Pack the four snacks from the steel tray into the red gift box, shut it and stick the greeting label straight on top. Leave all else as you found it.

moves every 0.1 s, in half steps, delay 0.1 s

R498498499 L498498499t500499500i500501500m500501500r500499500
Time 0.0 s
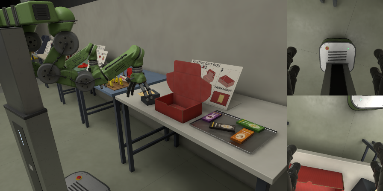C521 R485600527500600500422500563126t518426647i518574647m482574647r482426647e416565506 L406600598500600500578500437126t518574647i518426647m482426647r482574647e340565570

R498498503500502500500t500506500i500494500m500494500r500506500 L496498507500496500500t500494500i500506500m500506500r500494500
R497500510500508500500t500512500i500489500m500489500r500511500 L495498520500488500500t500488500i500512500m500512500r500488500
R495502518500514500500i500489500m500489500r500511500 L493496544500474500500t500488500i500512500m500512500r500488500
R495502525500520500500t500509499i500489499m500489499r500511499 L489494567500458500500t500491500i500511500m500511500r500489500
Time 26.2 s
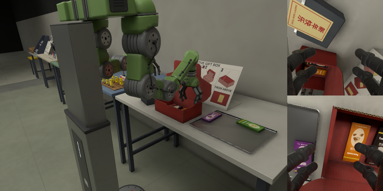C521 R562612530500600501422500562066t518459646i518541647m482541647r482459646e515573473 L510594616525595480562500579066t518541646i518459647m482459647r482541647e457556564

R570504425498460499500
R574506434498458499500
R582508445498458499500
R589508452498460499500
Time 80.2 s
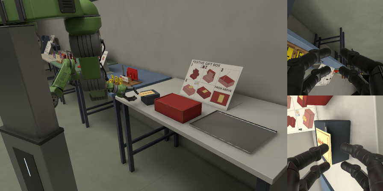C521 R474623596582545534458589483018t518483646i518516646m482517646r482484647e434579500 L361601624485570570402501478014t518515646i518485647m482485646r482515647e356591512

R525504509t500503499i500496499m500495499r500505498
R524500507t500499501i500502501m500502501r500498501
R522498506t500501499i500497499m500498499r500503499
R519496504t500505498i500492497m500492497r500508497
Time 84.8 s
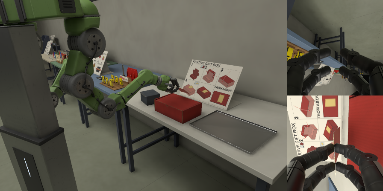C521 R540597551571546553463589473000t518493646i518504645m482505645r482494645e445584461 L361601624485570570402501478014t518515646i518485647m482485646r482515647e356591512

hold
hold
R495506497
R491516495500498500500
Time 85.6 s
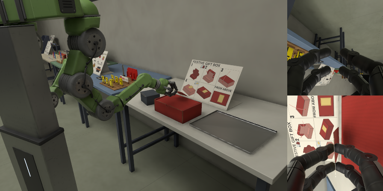C521 R538602550571546554463589472000t518493646i518504645m482505645r482494645e443586458 L361601624485570570402501478014t518515646i518485647m482485646r482515647e356591512

R492524493499498502500
R492522493497498505500
R491520492493500508500
R491520492491500511500
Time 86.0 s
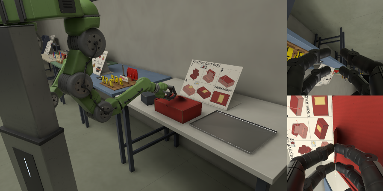C521 R536608549570548554462588471000t518493646i518504645m482505645r482494645e442586457 L361601624485570570402501478014t518515646i518485647m482485646r482515647e356591512

R492520493489500515500
R496518495489500515500
R498514496491500511500
R498508496493500508500t500510495i500489495m500490496r500512494
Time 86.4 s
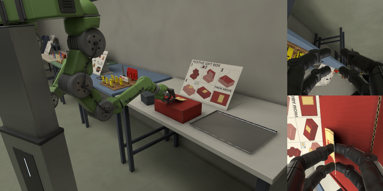C521 R534613547565558550454582465000t518493646i518504645m482505645r482494645e443585458 L361601624485570570402501478014t518515646i518485647m482485646r482515647e356591512

R499502497494500506500t500503499i500496499m500496499r500504499
R500498500493500508500t500499500i500501500m500501500r500499500
R503496502489500515500t500499500i500501500m500501500r500499500e521482524 Le500502500
R505494503485500522500t500498500i500502500m500502500r500498500
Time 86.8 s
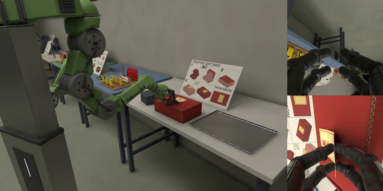C521 R534615547561564547449577461000t518492646i518505646m482506645r482493645e445585460 L361601624485570570402501478014t518515646i518485647m482485646r482515647e356591512

R505494503482500524500t500498500i500503500m500502500r500498500
R505496503478500527500i500502500
R507498504479500529500t500494500i500510500m500507500r500494500
R507498504478500531500t500498500i500507500m500503500r500498500
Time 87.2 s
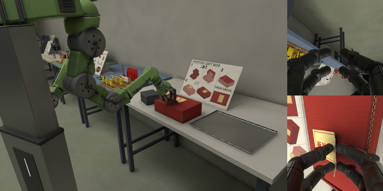C521 R535615548548579537437561452002t518490646i518507646m482508645r482491645e453579469 L361601624485570570402501478014t518515646i518485647m482485646r482515647e356592512

R505500503476500530500t500493500i500514500m500508501r500492501
R505498503477500528500t500497500i500509500m500504501r500496501
R505500503479500529500t500492500i500513500m500509501r500491501
R507500504479500529500t500497501i500508501m500504501r500496501
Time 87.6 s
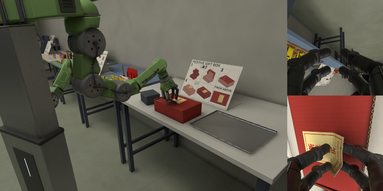C521 R536615549529593522426537443019t518484646i518518646m482515646r482485646e465571480 L361601624485570570402501478014t518515646i518485647m482485646r482515647e356592512

R505502503477500528500t500493500i500511500m500509500r500492500
R505504503477500528500t500497500i500506500m500504500r500496500
R505504503480500528500t500493500i500508500m500507500r500493500
R505500503481500526500t500497500i500504500m500503500r500496500
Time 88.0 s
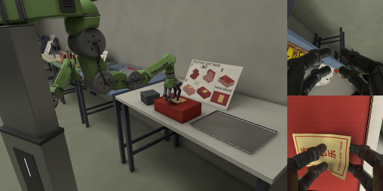C521 R537617549507600506421509439035t518478647i518529646m482523646r482478646e477560492 L361601624485570570402501478014t518515646i518485647m482485646r482515647e356592512

R502498501483500522500t500495500i500505500m500504500r500495500
R498498496487500518500i500504501
R491496492492502509500t500498500i500503501
R487496490i500502501r500498500e498508499
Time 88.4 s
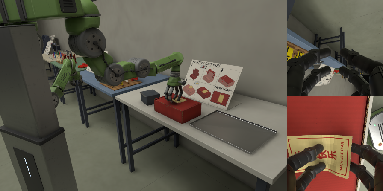C521 R537617549490599493422487439043t518473647i518531646m482527647r482474646e488550500 L361601624485570570402501478014t518515646i518485647m482485646r482515647e356592512

Ri500499500e495514497
Ri500498500
R500496500i500497500
Ri500496500
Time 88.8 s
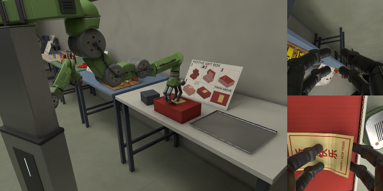C521 R536617548489599491421486440045t518472647i518533647m482528647r482472646e487551500 L361601623485570570402501478014t518515646i518485647m482485646r482515647e356592512

Ri500496500
Ri500496500
hold
hold
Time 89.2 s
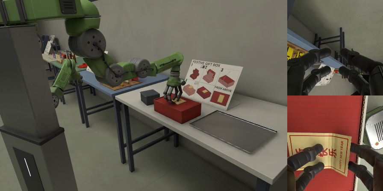C521 R536617548489599491421486440042t518472647i518530647m482528647r482472646e487551500 L361601624485570570402501478014t518515646i518485647m482485646r482515647e356592512

R500502500496502507500t500499500
R502506504493504512500t500497500i500502500m500503500r500497500
R504506505490502513500t500492500i500508500m500508500r500492500
R502504501490502513500t500486500i500515499m500513500r500487500
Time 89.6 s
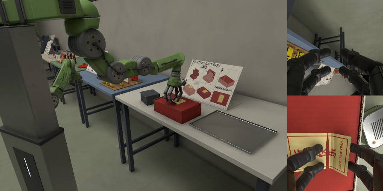C521 R536617549484598489421480442042t518471647i518529647m482529647r482471646e490548503 L361601624485570570402501478014t518515646i518485647m482485646r482515647e356592512

R498504496492500509500t500482501i500516499r500485501e519488515 Le501498503
R492504493t500480501i500517499r500484501
R492506493t500481501i500505500r500485501
R492508493t500483500i500498500r500485500
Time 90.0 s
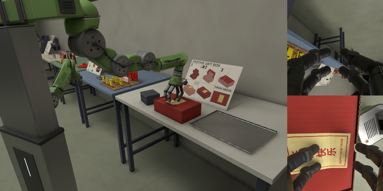C521 R536616549478596484422473443063t518465646i518544646m482540647r482465646e494544506 L361601624485570570402501478014t518515646i518485647m482485646r482515647e356592512

R494510494502500501500t500485500m500501500r500487500
R493510492503500499500r500489500
R493510492501500498500t500490501
R492510491501500498500t500495501i500498500m500499500r500497501
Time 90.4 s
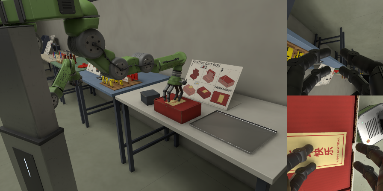C521 R535616548480597486422475443072t518455646i518543646m482541647r482456646e492546504 L361601624485570570402501478014t518515646i518485647m482485646r482515647e356592512

R492510491t500507500i500491499m500491499r500510500
R492510491500500500500t500515499i500483498m500483497r500520498
Rt500520498i500479497m500479496r500526497
Rt500500501i500507501m500508501r500496501
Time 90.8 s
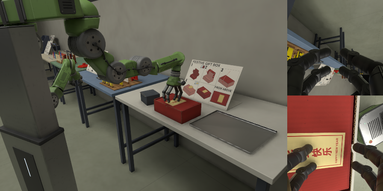C521 R534617547483598487421479443061t518458646i518535645m482534646r482462646e489549502 L361601624485570570402501478014t518515646i518485647m482485646r482515647e356592512

Rt500492502r500488502
Rt500487502
Rt500487501r500491500
Rt500489501r500492500
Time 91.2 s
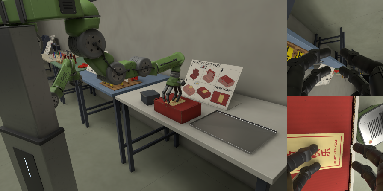C521 R533617547482598487421478443060t518463646i518540647m482540647r482463646e489550502 L361601623485570570402501478014t518515646i518485647m482485646r482515647e356592512

Rt500501501i500496500m500496500r500503500
R503506499503500499500t500510500i500490500m500490500r500511500
R506506497506500494500t500511500i500488500m500488500r500512500
R509506496510500487500t500501500i500498500m500498500r500501500
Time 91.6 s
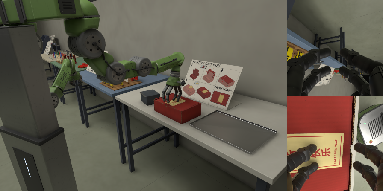C521 R534617547483598488421479443059t518463647i518538647m482538647r482463646e489550501 L361601624485570570402501478014t518515646i518485647m482485646r482515647e356592512

R514502496513500482500t500507498i500490498m500490498r500509498
R516500496515500478500t500512497i500482496m500482496r500517496
R515502497515500481500t500517496i500477494m500477494r500523494
R510508499510500487500t500513497i500482495m500482495r500518495
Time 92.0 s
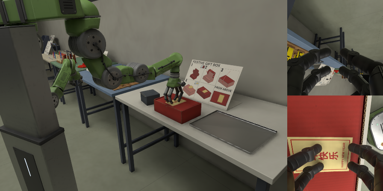C521 R537618547493600495419492441044t518471646i518530646m482530646r482471646e484557496 L361601624485570570402501478014t518515646i518485647m482485646r482515647e356592512

R509512500504500493500t500492503i500510503m500510503r500490503
R514510508m500515505r500484505
R524502514
R526504515t500491502i500509502m500509502
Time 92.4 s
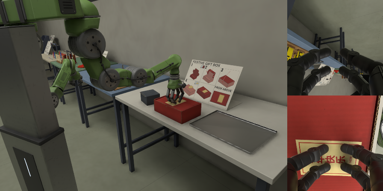C521 R541619548502600502419503441026t518479645i518521645m482520645r482479645e483560495 L361601624485570570402501478014t518515646i518485647m482485646r482515647e356592512

R527506518t500494501i500504501m500505501r500496501
R519508520t500495501
R504508521t500496501m500500501
R487508518
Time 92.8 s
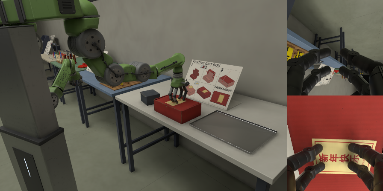C521 R546619553502600501419502441043t518472647i518530647m482531647r482473646e488555500 L361601624485570570402501478014t518515646i518485647m482485646r482515647e356592512

R475510511i500499501m500498501r500497501
R467510497i500498500m500498500
R462510485
R464510477t500501499
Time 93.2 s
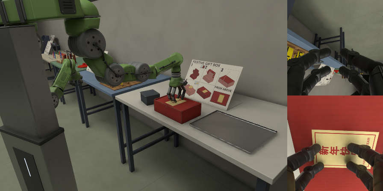C521 R543619555502600502419503441044t519469647i518529647m482528647r482471647e486556500 L361601624485570570402501478014t518515646i518485647m482485646r482515647e356592512

R469510478t500502499r500502500
R476510482499500502500t500503499r500503500
R482510487i500502501r500504500
Ri500503501m500503501r500504500
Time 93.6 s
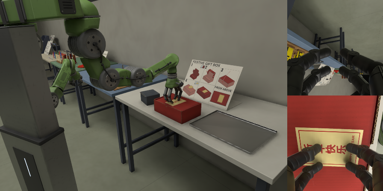C521 R537619552503600503419504441040t518470646i518526646m482526646r482469647e481561496 L361601624485570570402501478014t518515646i518485647m482485646r482515647e356592512

Ri500504501
Ri500505502m500504502r500505500
hold
R494506494t500497500i500510501m500509501r500501499
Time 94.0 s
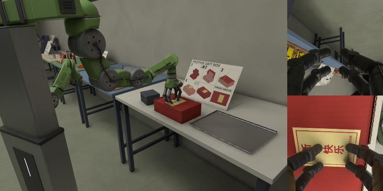C521 R536619551503600503419504441038t518471646i518526646m482526646r482470647e480561495 L361601624485570570402501478014t518515646i518485647m482485646r482515647e356592512

R494492494t500491501i500517501m500516501r500493500
R494474494t500488500i500522500m500522500r500486499
R491446495501500498500i500513499m500513499r500488500
R478434490502500497500i500503499m500503499
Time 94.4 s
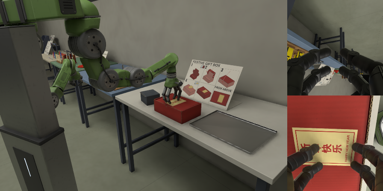C521 R536616551502600502419503441060t518464647i518540647m482539648r482467647e480560495 L361601624485570570402501478014t518515646i518485647m482485646r482515647e356592512

R452446479504500493500i500497499m500497499
R429464471505500491500i500496500
R419472465508500491500
R419476465508500491500m500499500
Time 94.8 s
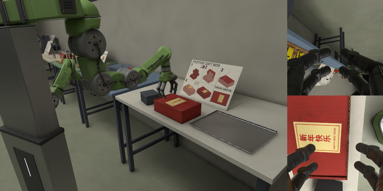C521 R529606548507600505419508442068t518459646i518543646m482543646r482460647e471562488 L361601624485570570402501478014t518515646i518485647m482485646r482515647e356592512

R425480466505500491500
R433482471505500491500
R452488479
R471494486501500498500
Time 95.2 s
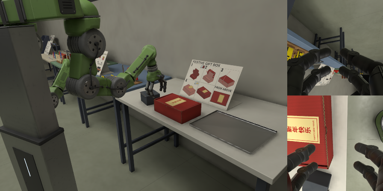C521 R512601541515598511420518442066t518459646i518541646m482542646r482459647e457567476 L361601624485570570402501478014t518515646i518485647m482485646r482515647e356592512

R487498495
hold
R499498497
hold
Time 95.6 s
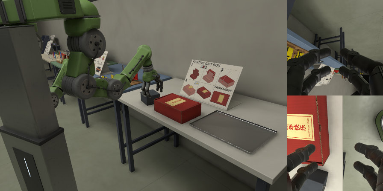C521 R507600539517598512421521443066t518459646i518541646m482542646r482459647e454568474 L361601624485570570402501478014t518515646i518485647m482485646r482515647e356592512

hold
hold
hold
hold
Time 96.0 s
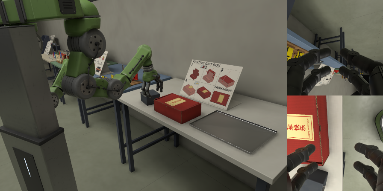C521 R507599539517598512421521443066t518459646i518541646m482541646r482459647e454567474 L361601624485570570402501478014t518515646i518485647m482485646r482515647e356592512

hold
hold
hold
hold
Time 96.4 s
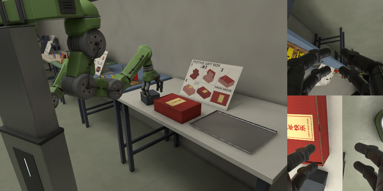C521 R507600539517598512421520443066t518459646i518541646m482541646r482459647e454567474 L361601624485570570402501478014t518515646i518485647m482485646r482515647e356592512

done
